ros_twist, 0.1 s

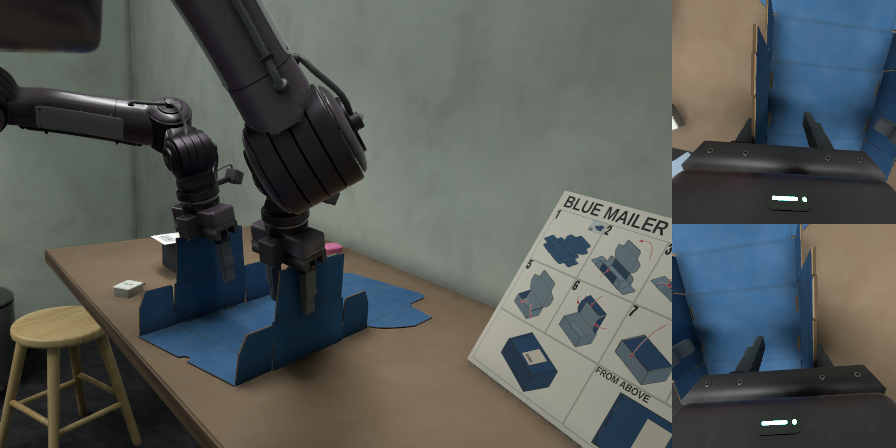R 441 -73 89, 20 7 -98, 1 -100 -7, 56. L 442 111 89, 20 -6 -98, 0 -100 6, 56. Base. Camera -223 -714 427, 74 63 -23, 65 -76 4

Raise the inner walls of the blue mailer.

right_twist: {linear: {x: 0.000, y: 0.000, z: 0.000}, angular: {x: 0.00, y: 0.00, z: 0.00}}
right_gripper: {position: 0.056}
left_twist: {linear: {x: 0.000, y: 0.000, z: 0.000}, angular: {x: 0.00, y: 0.00, z: 0.00}}
left_gripper: {position: 0.056}
cmd_vel: {linear: {x: 0.000, y: 0.000}, angular: {z: 0.00}}
